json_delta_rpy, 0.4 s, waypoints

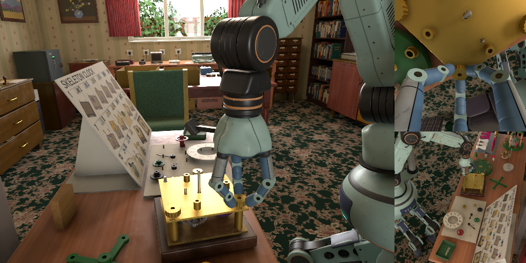R 273 400 93, 0 0 -100, -61 -79 0, 19, tips 0 -19 146, 14 11 146, -14 8 145. Base. Camera 200 816 360, 32 -89 -33, -94 -33 -2

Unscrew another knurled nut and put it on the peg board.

{"arm": {"position": {"x": 1.1, "y": -0.3, "z": 0.2}, "rotation": {"roll": 0.0, "pitch": 0.0, "yaw": -2.2}, "grip": 0.15, "thumb": {"thumb_x": 0.0, "thumb_y": -2.2, "thumb_z": 0.2}, "index": {"index_x": 2.1, "index_y": 1.1, "index_z": 0.1}, "middle": {"middle_x": -2.2, "middle_y": 1.2, "middle_z": 0.2}}}
